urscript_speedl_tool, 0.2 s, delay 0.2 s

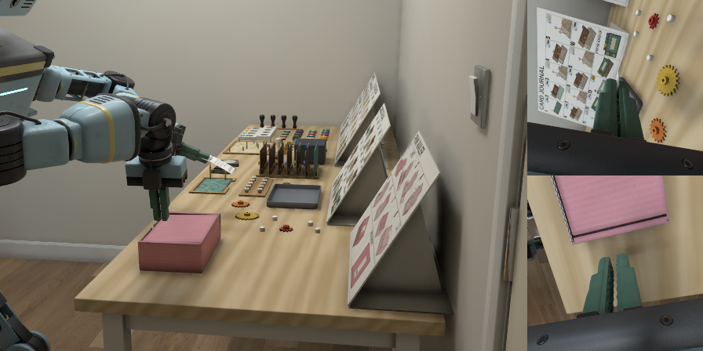R -207 395 1266, 2 98 21, 99 1 -12, 6. L -155 365 1656, 93 34 -12, -34 94 4, 0. Base. Camera 533, 0 24 97, 100 0 0

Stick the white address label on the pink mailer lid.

speedl(in_tool([0.000, 0.000, 0.000, 0.00, 0.00, 0.00]), a=5) # right
rq_move(237) # right
speedl(in_tool([0.243, 0.039, -0.047, 0.00, 0.00, 0.00]), a=5) # left
rq_move(255) # left
set_base([0.000, 0.000, 0.00])
